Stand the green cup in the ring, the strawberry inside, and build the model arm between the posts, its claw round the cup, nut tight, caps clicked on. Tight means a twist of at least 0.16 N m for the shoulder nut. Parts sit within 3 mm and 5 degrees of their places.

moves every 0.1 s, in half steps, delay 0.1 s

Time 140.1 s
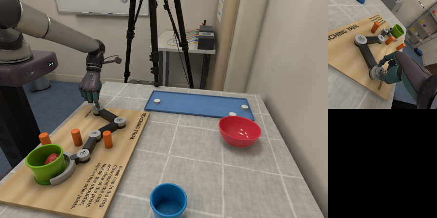C532 R429608434499600500492500400009t505531625i525564625m506545570r490541563l479540556e389514397

Rt512513496i495488496
R498500501i496487496
Rt508515496
Rt502498499i498502499
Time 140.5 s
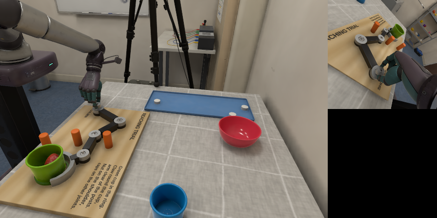C532 R429608435499600500492500400013t514528625i516566625m506545570r490541563l479540556e389514397

Rt500495499i499505499
Ri501504500
Rt494498500i506502500
Rt488502500i512498500
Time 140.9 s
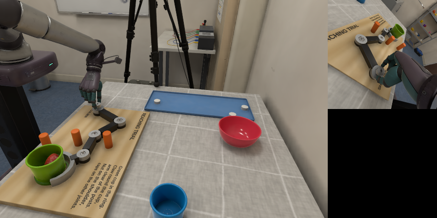C532 R429609435499600500492500400019t514524624i516571625m506545570r490541563l479540556e389514397

Rt484506500i514494500
Rt488508500i511492500
Rt497510500i503491499
Rt506512500i496488498
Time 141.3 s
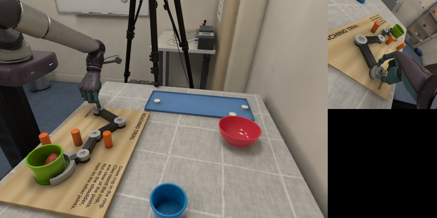C532 R429609435499600500492500400010t497530624i532564625m506545570r490541563l479540556e389514397

Rt511514499i493487497
Rt512508499i493489497
hold
Rt512507499i493490496
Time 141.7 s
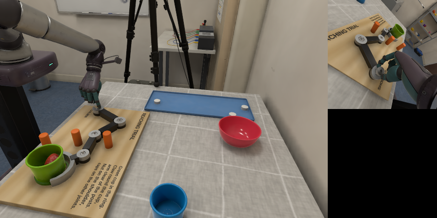C532 R429608434499600500492500400004t501534625i529561625m506545570r490541563l479540556e389514397

Rt512508498i493490496
Rt513509497i493489495
Rt512511496i493489495
Rt512512496i494488495
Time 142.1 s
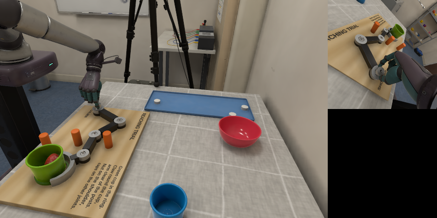C532 R429608434499600500492500400010t507530625i524565625m506545570r490541563l479540556e389514397

Rt511513496i495487496
Rt509514496i497486496
Rt503499500i497501500
Rt501496500i499503500
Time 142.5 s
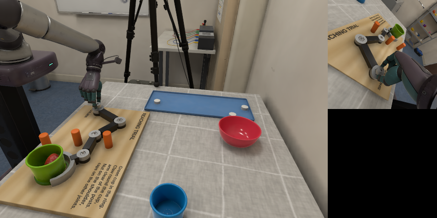C532 R429609435499600500492500400013t515528625i516567625m506545570r490541563l479540556e389514397

Rt500495500i500504500
Rt496497500i503503500
Rt489500500i509500500
Rt485505500i514495500
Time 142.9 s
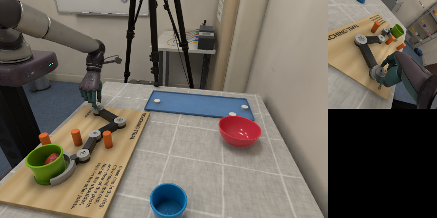C532 R429608435499600500492500400020t513523625i517571625m506545570r490541563l479540556e389514397

Rt486508500i514492500
Rt493509499i507492499
Rt503511499i499490498
Rt510514499i493487497
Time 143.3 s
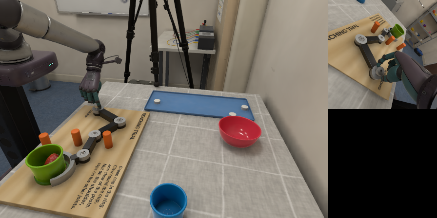C532 R429608435499600500492500400007t498532624i532562625m506545570r490541563l479540556e389514397

Rt510512498i492487496
Rt511507500i493490497
R498500501t512507499
Rt513507499i494490496
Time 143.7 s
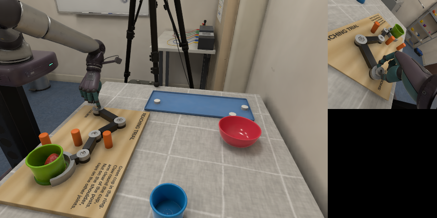C532 R429608434499600500492500400004t501534625i529561625m506545570r490541563l479540556e389514397

Rt513509497i493490495
Rt513510497i492489495
Rt513511496i493488495
Ri494487496
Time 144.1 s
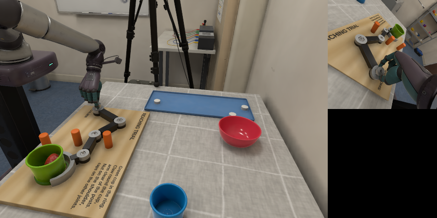C532 R429609435499600500492500400011t508529625i522565625m506545570r490541563l479540556e389514397

Rt510514496i496487496
hold
Rt501498500i498502500
Rt500495500i500505500
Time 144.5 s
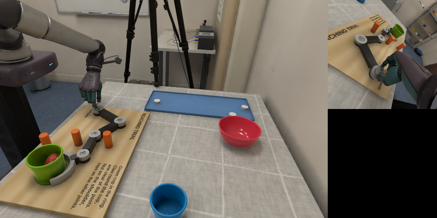C532 R429609435499600500492500400013t515528625i515567625m506545570r490541563l479540556e389514397

Rt498495500i502504500
Rt492498500i507501500
Rt486503500i512497500
Rt484507500i514493500
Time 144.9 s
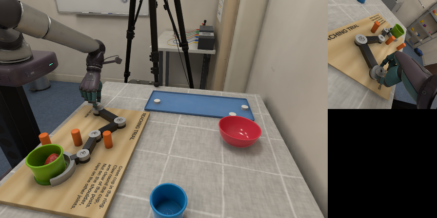C532 R429609435499600500492500400020t510523625i520570625m506545570r490541563l479540556e389514397

Rt490509499i510492499
Rt500510499i502491499
Rt508513499i495488498
Rt511513498i492487496
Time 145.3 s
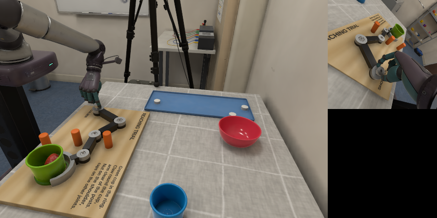C532 R429609435499600500492500400004t499534624i532561625m506545570r490541563l479540556e389514397

Rt511508500i493489497
Rt512507499i494490496
Ri494490496
Rt512508498i493490496
